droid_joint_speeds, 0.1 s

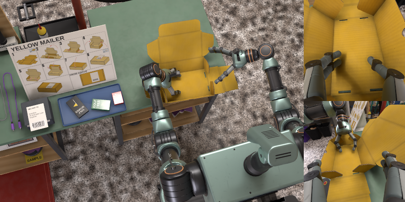R joints 22 15 78 79 -86 15, 574 -135 960, 19 89 -41, 98 -22 -3, 126, tips 0 -88 139, 12 74 146, -12 74 147. L joints 31 -8 65 30 -97 -6, 563 34 862, -6 -59 -80, -97 21 -8, 63, tips 0 41 145, 12 -39 147, -12 -40 147. Torso joints 751. Base. Camera -61 409 2583, 31 -13 -94, -28 -96 4

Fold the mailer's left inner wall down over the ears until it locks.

[0.27, -0.15, -0.92, 0.22, -0.17, -0.59, 0.00, 0.000, 0.000, 0.000, 0.000, 0.000, 0.000, 0.000, 0.000, 0.000, -0.02, -0.01, 0.04, -0.02, -0.01, 0.01, 0.62, 0.000, 0.000, 0.000, 0.000, 0.000, 0.000, 0.000, 0.000, 0.000, 0.000, 0.000, 0.000, 0.00]
